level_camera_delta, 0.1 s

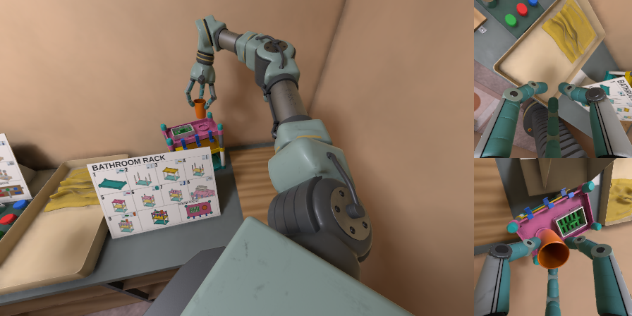R -150 306 647, -25 97 -8, -88 -19 44, 44, tips 0 -31 146, 26 15 146, -26 14 147. L -671 361 165, -3 89 46, 8 -46 88, 21, tips 0 19 146, 16 -9 147, -16 -9 147. Base. Head -56 43. Camera 674, 0 69 72, 100 0 0

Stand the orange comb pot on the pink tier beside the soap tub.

R496527518501500500485t500507498i491496497m510495497 L500500500500500500501t500500500i500500500m500500500 B500500500
